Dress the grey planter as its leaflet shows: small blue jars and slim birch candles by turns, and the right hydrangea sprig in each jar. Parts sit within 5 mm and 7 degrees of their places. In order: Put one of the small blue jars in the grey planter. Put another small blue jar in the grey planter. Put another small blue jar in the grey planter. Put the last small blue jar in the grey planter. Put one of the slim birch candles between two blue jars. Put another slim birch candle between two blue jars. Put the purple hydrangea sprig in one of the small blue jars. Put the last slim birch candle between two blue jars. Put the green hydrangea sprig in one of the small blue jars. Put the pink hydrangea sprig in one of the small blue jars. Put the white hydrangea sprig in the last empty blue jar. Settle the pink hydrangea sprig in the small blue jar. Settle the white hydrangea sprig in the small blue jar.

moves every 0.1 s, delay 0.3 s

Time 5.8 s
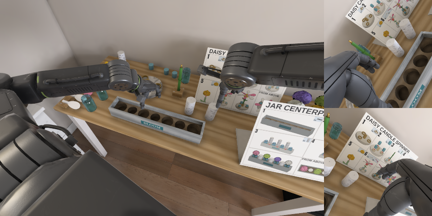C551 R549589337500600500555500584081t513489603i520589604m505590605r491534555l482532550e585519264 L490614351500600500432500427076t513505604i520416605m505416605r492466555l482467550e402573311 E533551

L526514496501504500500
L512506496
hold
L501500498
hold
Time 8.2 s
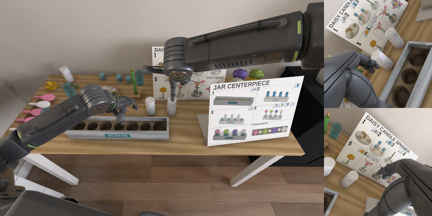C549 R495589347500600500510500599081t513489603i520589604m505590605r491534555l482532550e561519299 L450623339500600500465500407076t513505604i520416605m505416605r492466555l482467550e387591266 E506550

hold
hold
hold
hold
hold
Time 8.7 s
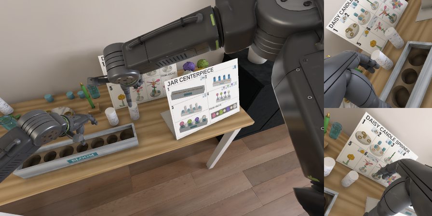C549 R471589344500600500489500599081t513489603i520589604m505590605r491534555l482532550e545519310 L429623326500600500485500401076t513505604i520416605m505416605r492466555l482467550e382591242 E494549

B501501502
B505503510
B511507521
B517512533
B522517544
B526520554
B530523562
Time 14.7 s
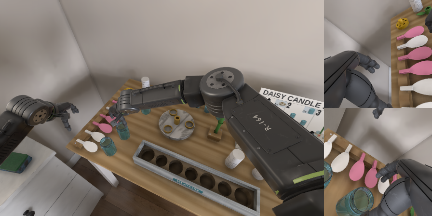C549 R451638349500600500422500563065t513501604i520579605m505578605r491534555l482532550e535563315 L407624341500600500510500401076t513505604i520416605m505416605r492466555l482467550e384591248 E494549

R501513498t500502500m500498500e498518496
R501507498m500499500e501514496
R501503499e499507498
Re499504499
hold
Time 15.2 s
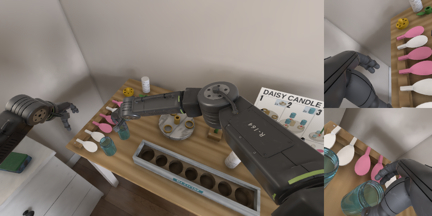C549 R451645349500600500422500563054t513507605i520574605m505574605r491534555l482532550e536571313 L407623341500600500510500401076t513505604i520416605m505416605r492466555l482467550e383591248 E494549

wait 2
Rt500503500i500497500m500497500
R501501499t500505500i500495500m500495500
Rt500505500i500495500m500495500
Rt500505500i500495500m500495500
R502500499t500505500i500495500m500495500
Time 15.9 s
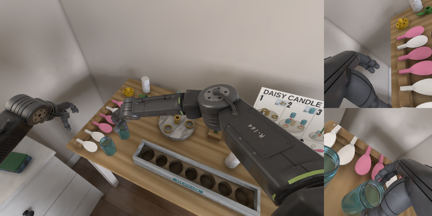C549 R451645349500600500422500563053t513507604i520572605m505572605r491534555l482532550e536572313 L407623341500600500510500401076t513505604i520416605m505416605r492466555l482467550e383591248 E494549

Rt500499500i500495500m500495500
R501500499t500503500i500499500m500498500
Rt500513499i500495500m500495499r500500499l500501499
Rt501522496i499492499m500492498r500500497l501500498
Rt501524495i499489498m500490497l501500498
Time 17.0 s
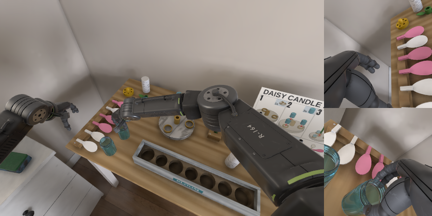C549 R451646349500600500422500563041t513512605i520566605m505566605r492534552l483533546e535572313 L407623341500600500510500401076t513505604i520416605m505416605r492466555l482467550e383591248 E494549

R506453495500498500500 L542514482500510501500
R514445489500493500500e527466509 L550516479500512500500
R529450479500489500500r500501498l500501499e541465509 L553517478500513499500
R546466467499487500500e555471506 L551517478500512500500
R559482458499486500500 L543515481500510500500
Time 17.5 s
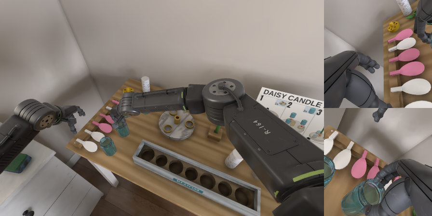C549 R452634349500600500422500562041t513512605i520566605m505565605r492534549l482534544e541564316 L417627337499600500501500400076t513505604i520416605m505416605r492466555l482467550e385594246 E494549

R566493453499485500500 L532510486500508500500
R567497452499484499500 L520505491
R567499451499484499500t503524495r500501499 L511502495
R567499451498484499500e567490477
R567499451498485499500e565488472
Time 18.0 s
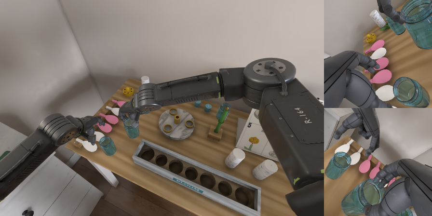C549 R472622335499600501411499546041t513512605i520566605m505565605r492535547l482535543e568555315 L435632330499600500486500401076t513505604i520416605m505416605r492466555l482467550e388599246 E494549

R565500452498485499500e560486468 Le502498500
R561500454499486500500e555487465 Le501501500
R551499462499488500500
R538499471499491500500
R523500482
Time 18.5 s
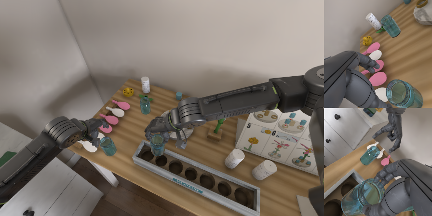C549 R500623316500600501403500526041t514512605i520566605m505564605r492536547l482535543e595552304 L437634329500600500485500401076t513505604i520416605m505416605r492466555l482467550e389600246 E494549

R511500490499497499500
hold
hold
hold
hold
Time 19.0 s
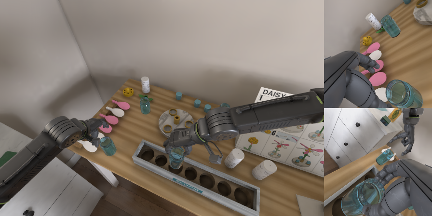C549 R512623307499600500401499516041t514512605i520566605m505564605r492536547l482535543e604550297 L437634329499600500485500401076t513505604i520416605m505416605r492466555l482467550e389600246 E494549

hold
hold
R500500499
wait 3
R501506500499500501500 L501507498t500496500i500503500m500503500
R501513501 L502514497t500494500i500508500m500508500
R501521501499500501500 L502521496i500510500m500505500
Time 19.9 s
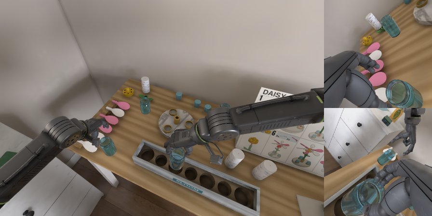C549 R513623306500600500401500515041t514512605i520566605m505564605r492536547l482535543e604550297 L437634329500600500485500401076t513505604i520416605m505416605r492466555l482467550e389600246 E494549

R501525500 L501524497t500494500i500504500m500505500
R501523500t501524495i498487498 L501523497t500498500m500501500
R501518499 L501520498t500489500i500503500m500506500r500500499
R501513499 L500513499t500498500i500502500m500502500r500500501
R500511499 L500507499t500494500i500503500m500503500r500500499
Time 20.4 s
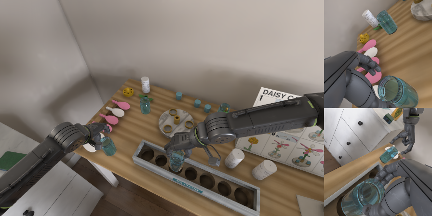C549 R513631307499600499401499515041t514512605i520566605m505564605r492536547l482535543e603555297 L437642329500600500485500401061t513497604i520424606m505423605r492466555l482467550e390603244 E494549

R500510499 Lt500503500i501500500m501500500r500500501
R500511499 L500501499i500499500m501500500
R500512499 Li500499500m500499500
R500512499 Lm499500500
R500511499
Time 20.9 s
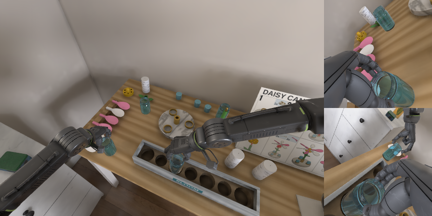C549 R513637307499600499401499515041t513512605i520566605m505564605r492536547l482535543e602558298 L437645328499600500485500401055t513493605i520427605m506426605r492466556l482467550e391604243 E494549

R500509499
R500506499
R500504499
hold
hold
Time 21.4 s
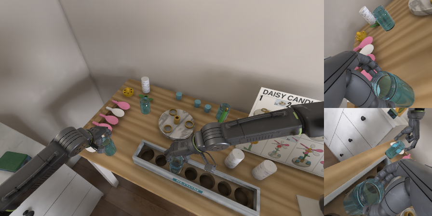C549 R513641307499600499401499515041t513512605i520566605m505564605r492536547l482535543e601562298 L437645328499600500485500401056t513495605i520426606m505426605r492466556l482467550e391604243 E494549

hold
R500499499t501518496i499490498m500492498 L500500499t500497500i500502500m500503500
R500498499t500506500i500497500m500497500 L500501499t500495500i500504500m500505500
Rt500499500i500501500m500501500 Li500504500m500505500
R501497499t500499500m500501500 L500501499t500495500i500504500m500505500
Rt500499500i500502500m500502500 Lt500496500i500505500m500505500
Rt500498500i500502500m500502500 Lt500496500i500505500m500505500
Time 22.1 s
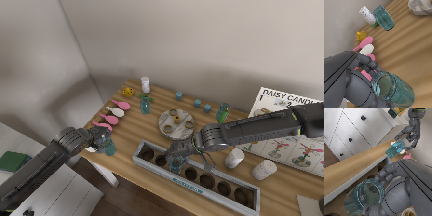C549 R513642307499600499401499515042t513511605i520567605m505565606r492536547l482535543e601562298 L437646329499600500485500401050t513492605i520429605m505430605r492466556l482467550e391604243 E494549

Rt500495500i500506500m500506500r500499501l500500501 L501500499t500501500i500500499m501500500
Rt500491500i500510500m500511500r500498503l500499503 Lt500491499i500503499m500503499r500500499
Rt500487500i500514500m500515500r500499505 Lt501482497i499507499m500507498r500500497l500500498
Ri500510500l501498504 L500500499t502476495i499511499m500511497
Rr500500502l500500503 Lm500511497l501500498
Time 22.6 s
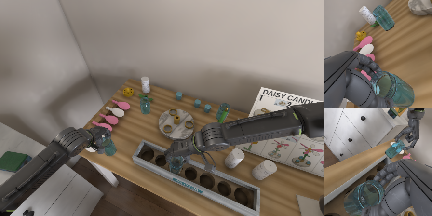C549 R513641307499600499401499515052t513507605i520572606m505570606r492535547l482535543e601562298 L437646329499600500485500401045t513490605i520432605m505433606r492466556l482467550e391604243 E494549

Rr500500503 Lt502477495i499513499m500513497r500500498l501499498
Rl500500501 Lr500500498
R500498499r500500503l500500501 L500499499r500500498l500500498
R500489499500502500500 L500494499
R500479503499505500500 L500487499i499512498r500500498l500500498
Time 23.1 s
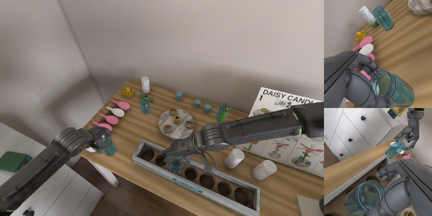C549 R513641307499600499401499515076t513495605i520584606m505583606r492534553l482534548e601562298 L437646329500600500485500401041t513487604i520433605m505434605r492466552l483466546e391604243 E494549

R503472522498513499500l501499501 L500474499
R506472545497522498500e499480503 L502461499
R509480565497528497500 L510450497500503500500r500499498l500499499e492486517
R511489576497531497500 L523446496500507500500e490479526
R515497580497532497500 L542457491500510500500e495478535
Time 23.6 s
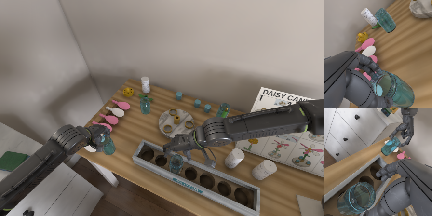C549 R514634314500600497404501528076t513495605i520584606m505584606r492534555l482533550e602557298 L437639329500600500485500401041t513488604i520434605m505434605r492467550l482467544e390602244 E494549

R521500580497533497500 L560473488499511500500e502481543
R529502577497533496500 L572487485499511499500e512485549
R538502573497533496500 L576494484499512499500r500499499l500499499e520486553
R549502566497532496500 L573496483500511499500e525486552
R558502558497532497500 L567497485500511500500e527485550
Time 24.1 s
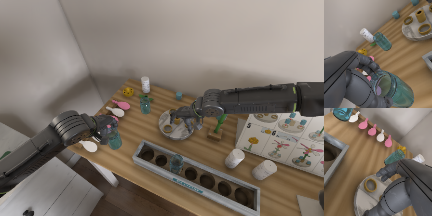C549 R521632346502600490427508567076t513495605i520584606m505584606r492534555l482533550e597554302 L455624325499600500473500404041t513488604i520434605m505435605r492466548l482466543e390595258 E494549

R567502548497533496500 L552498487500508500500e523485541
R573503540498533496500 L536499491500506500500e517486530
R577503530497533496500 L520499494e510490518
R579502523497532496500 L509499497
R577502517497531496500
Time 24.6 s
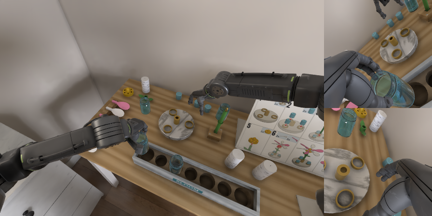C549 R544633370500599484466515593076t513495605i520584606m505584606r492534555l482533550e596554302 L480623320499600500461500408041t513488604i520434605m505435605r492465547l482465543e399589277 E494549

R571502514497528496500
R556502510498522496500
R539501507499515497500 L499499499500500499500t503476495r499499499
R521500503
R509500500500504499500
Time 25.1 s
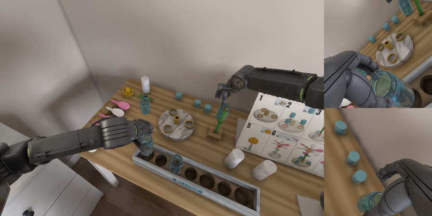C549 R574633379496598480508521598076t513495605i520584606m505584606r492534555l482533550e600556300 L483623320500600500460500409041t513488604i520434605m505435605r492465547l482465543e400588279 E494549

hold
hold
hold
hold
hold
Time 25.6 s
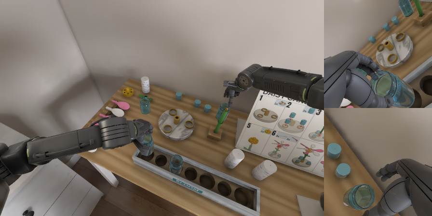C549 R580634379496598479515521597076t513495605i520584606m505584606r492534555l482533550e600556299 L483623320500600500460500409041t514488605i520434605m505435605r491464547l482465542e400588279 E494549

L499500499
R498498499 L498500499
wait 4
R500506498t500505500i500495500m500495500 L499506499e499496501
R501514498t500510500i500490500m500490500 L499513499e497495501
R501521498t500504501i500499500m500498500 L498521499e498498499
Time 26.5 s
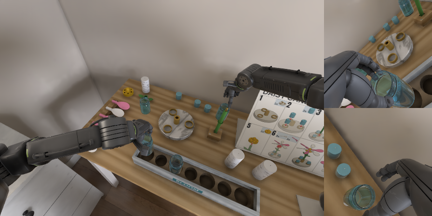C549 R580634380496598479515521597076t513495605i520584606m505584606r492534555l482533550e600556299 L482623320500600500460500409041t514488605i520434605m505435605r491464547l482465542e399588278 E494549

R501525498t499499500i500501500m500500499 L499524499t500476494m500511497
R500524499t499501499i500497499m500497499 L499522499
R500520499500500499500t500500499i500497500m500495500 L499518498
R499513499t500501499i500497499e492507505 L499514498
R500507499t500501500m500499500e494504504 L499511498
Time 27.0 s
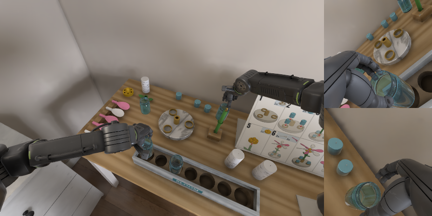C549 R580642379496598479515521597065t512500605i520578606m505578605r492534555l482533550e598561301 L482631320500600500460500409041t513488604i520434605m505435605r491464547l482465542e399588278 E494549

R500502499t500509500i499495500m500496499r500500499l500500499e496501503 L500510499
Rt500502500i500499500m501500500r500500501l500500501e497500502 L500511499
Rt500505500i500496500m500498500r499500500l500501500 L500512499
Rt500499500i500501500m500502501r500500501l500500501 L499512499
Rt500499500m500501500 L499511499
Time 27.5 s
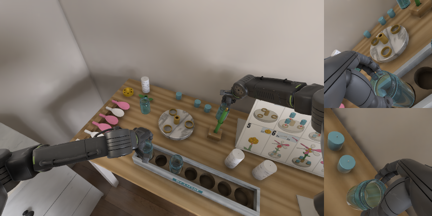C549 R580646380497598479515521597053t513506605i520573605m505572605r492534555l482533549e596562302 L482637320500600500460500409041t513488604i520434605m505435605r491464547l482465542e399591276 E494549

L499509499
L500507499
Lt502476495
hold
L499500499
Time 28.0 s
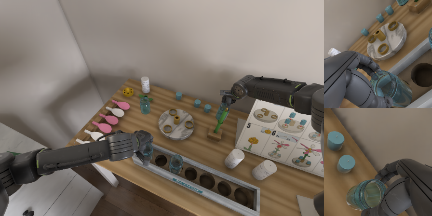C549 R580646380497598479515521597056t512505605i520573605m505573605r492534556l482533550e596562302 L482642320500600500460500409041t513488604i520434605m505435605r491464547l482465542e400593275 E494549

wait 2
R499500498t500504500i500495500m500495500 Lt501488498i499506499m500506499
R499501498 L500497498t500499500i500500501m500501500
Rt500504500i500495500m500495500 Lt500501500i500499500m500499500
R499501498t500504500i500495500m500498500 L500497499t500501500i500499500m500498500
Rt500501500i500499500m500499500 Lt500501500i500498500m500498500
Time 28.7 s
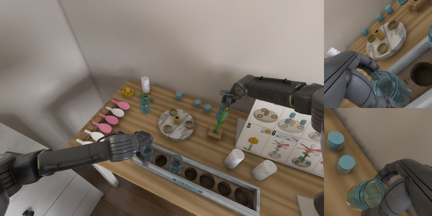C549 R580646380497598479515521597052t512507605i520571605m505571605r492534556l482533550e596562302 L482642320500600500460500409042t513488604i520434605m505434605r491464547l482465542e400593275 E494549

Rt501509499i500496500m500496499r500500499l500500499 L499498499t500502500i500497500m500497500
Rt501517498i499492500m500492499r500500497l500500498 Lt500508500i500492500m500492500r500501503l500501503
Rt502523496i499489499m500488498l501500498 Lt500512500i500488500m500487500
Rl501500498 Lt500513500i500487500m500487500r500502506l501502505
Rt501523496i499487498m500486497r500500498l501500498 Lt500508500r500501503l500501503
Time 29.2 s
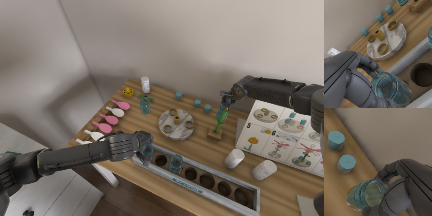C549 R580647379497598479515521597047t513510604i520568605m505569605r492534555l482533550e596562302 L482641320500600500460500409049t513492604i520430606m506431605r491464547l482465543e400593275 E494549

Rr500500498 Ll500500502
Rr500500498l500500498 Li499500500r500500502l500500501
R500497498i499489499r500500498l500500498 L500494499l501500501
R500492498 L500485499
R499481498t502523496r500500498l500500498 L491474502r500500502l500500501
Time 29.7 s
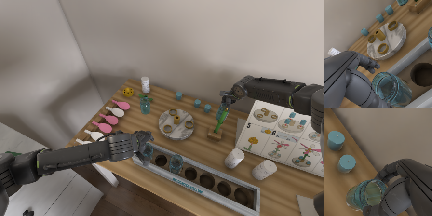C549 R580647380497598480515521597045t512511605i520567605m505569605r492534552l483533547e596562302 L482641320500600500460500409077t513505605i521416606m506417606r491466552l481466548e400593275 E494549

R499468498 L475465506l500500501
R494454498501499500500i499488498r499501498l500501499 L456463510e466465489
R485443496503497500500 L442469513500501500500
R469444492504495500500 L436477515
R449456487505493500500e503476497 L436483515
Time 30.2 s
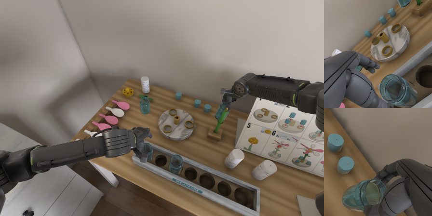C549 R580640379497598479515521597042t512512605i520567606m506567605r492534549l482533544e598558300 L477633321500600500460500409077t513505605i520416606m506417606r491466555l482467549e393586274 E494549

R435469481505493500500t503521495r500501499l500501499e497481502 L445486513
R429479474506492500500e494486505 L459490510
R431483465506492500500e496490503 L474494506
R436485455506492501500e498491501
R443485446505493501500
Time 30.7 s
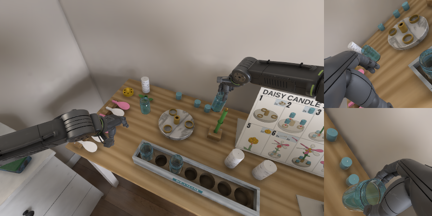C549 R563622375499599486508514599042t512512604i520567606m506567605r491535548l482534543e601549299 L453624327500600500459500409077t513505605i520416606m506417606r491466555l482467549e380573262 E494549

R449485439505493501500
R456486437505493500500
R463487438505493500500
R471490446504494500500e501497500
R480493458502496501500e499496501
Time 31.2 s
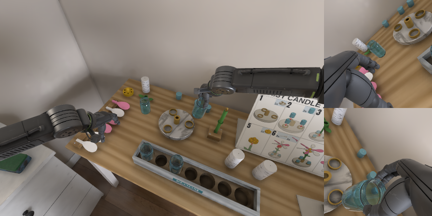C549 R538615355500600495497505600042t513512604i520567606m506567605r491535547l482535543e602546298 L448623328500600500459500409077t513505605i520416606m506417606r491466555l482467549e379572261 E494549

R488495473501497501500e498499501
Re498498501
hold
hold
hold
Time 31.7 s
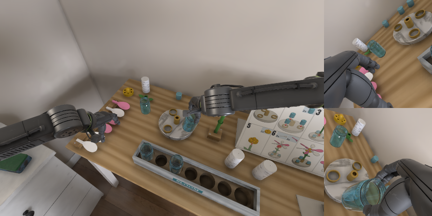C549 R528612337500600500490500600042t513512604i520567606m506567605r491535547l482535543e602545298 L449623328500600500459500409077t513505605i520416606m506417606r491466555l482467549e379572261 E494549

hold
L500499499
R501500499
hold
hold
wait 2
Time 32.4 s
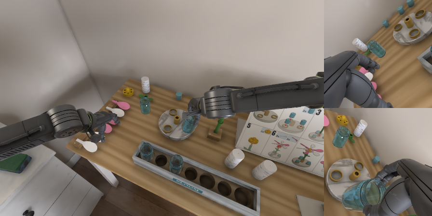C549 R528612337500600500490500599042t513512604i520567606m506567605r491535547l482535543e602545298 L448623328500600500459500409077t513505605i520416606m506417606r491466555l482467549e379572261 E494549

B500503494
B501508484
B502513472
B503518461
R499499499 B504523451
B506527442
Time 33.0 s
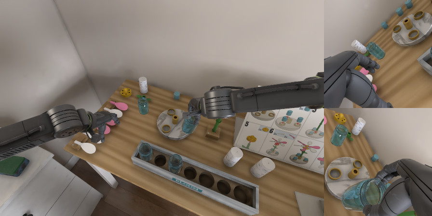C549 R528612337499600500490500599042t513512604i520567606m506567605r491535547l482535543e601545298 L448623329500600500459500409077t513505605i520416606m506417606r491466555l482467549e379572261 E494549

B507530435
B507533429
B507535425
B507536422
B508536421
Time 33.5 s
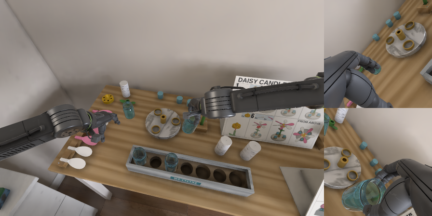C549 R528612337500600500490500599042t513512604i520567606m506567605r491535547l482535543e602545298 L448623329500600500459500409077t513505605i520416606m506417606r491466555l482467549e379572261 E494549

B508535422
B507534426
B506532430
B506529436
B505526444
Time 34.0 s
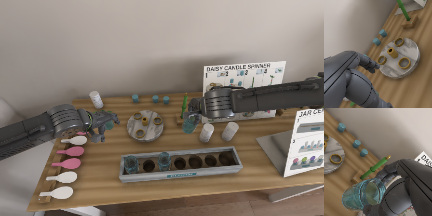C549 R528612337500600500490500599042t513512604i520567606m506567605r491535547l482535543e602545298 L449623329500600500459500409077t513505605i520416606m506417606r491466555l482467549e379572261 E494549

B504522454
B503517464
B502511475
B501506487
hold
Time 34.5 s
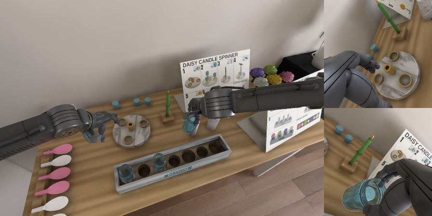C549 R529612337500600500490500599042t513512604i520567606m506567605r491535547l482535543e603545298 L449623328500600500459500409077t513505605i520416606m506417606r491466555l482467549e380572261 E494549

hold
hold
hold
hold
R507502498499502500500 L493501501500499500500
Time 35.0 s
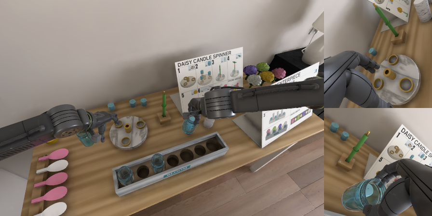C549 R528612337500600500490500599042t513512604i520567606m506567605r491535547l482535543e602545298 L448623328500600500459500409077t513505605i520416606m506417606r491466555l482467549e379572261 E494549

R516505496497504500500 L484503504500497500500
R533512494493508500500 L468508509500494500500
R547518491490512500500 L454512513500491500500
R558523490488516500500t501521496m500490497r500501499 L440516517500489500500
R559523489488516500500e526508467 L433517519500487500500
R549519491490513500500e520503473 L431517520501487500500
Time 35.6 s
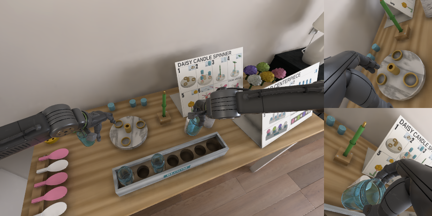C549 R537616335499600493498507600042t513512604i520567606m506567605r491535547l482535543e608547292 L440626331500600500464500407077t513505605i520416606m506417606r491466555l482467549e377571257 E494549

R534513493492509500500e511502483 L436516518501488501500
R519506496 L449512514501490501500
R508502498 L465508509500493501500
L481504505
R501499499500501500500
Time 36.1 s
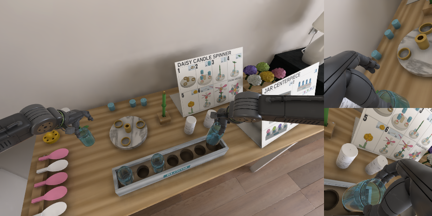C549 R556623332497598480515520597042t513512604i520567606m506567605r492536547l482535543e616549282 L413632339501600500481500402077t513505605i520416606m506417606r491466555l482467549e375569252 E494549

hold
hold
hold
hold
hold
